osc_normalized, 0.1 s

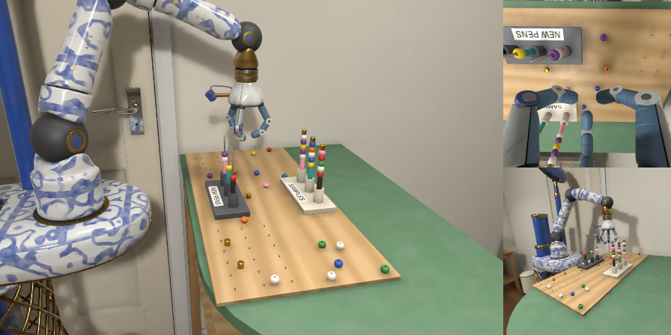R 484 98 130, -1 -1 -100, 49 87 -1, 30, tips 0 -23 132, 20 11 132, -20 11 132. Base. Camera 275 -876 446, 21 90 -37, 97 -22 1

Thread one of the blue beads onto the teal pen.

[0.058, 0.045, -0.121, 0.000, 0.000, 0.000, 0.59, 0.000, 0.000, 0.000, 0.000, 0.000, 0.000, 0.000, 0.000, 0.000, 0.000, 0.000, 0.000]
